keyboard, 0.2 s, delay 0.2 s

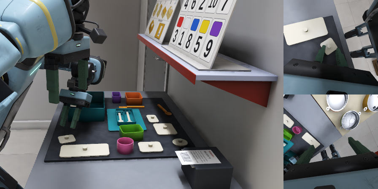R -157 190 605, -1 100 0, -30 -1 -95, 110. L -246 413 909, -17 86 -49, -94 0 33, 34. Base. Camera 1330, 2 30 95, 100 -5 0

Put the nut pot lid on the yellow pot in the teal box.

L> d2 f8 s3
